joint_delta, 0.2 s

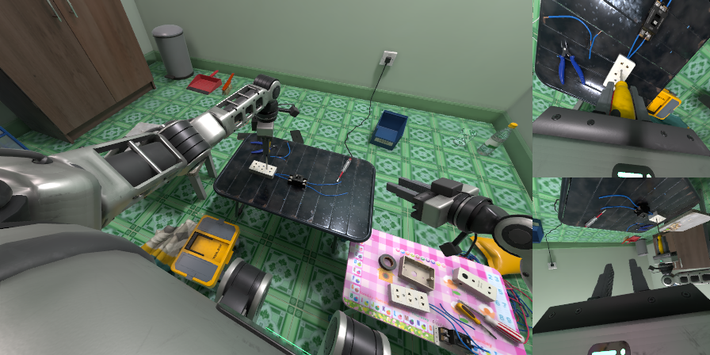R joints 20 39 -29 106 67 -43 -25, 510 -117 506, 57 68 -46, -77 64 0, 28. L joints 56 19 -35 46 39 -92 121, 581 268 413, 0 0 -100, -93 -36 0, 27. Torso joints 21. Base. Head 26 51. Camera 109 34 889, 57 28 -77, 45 -90 0

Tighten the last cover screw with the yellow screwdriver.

L499500500499500502500474 B500500500 E499500
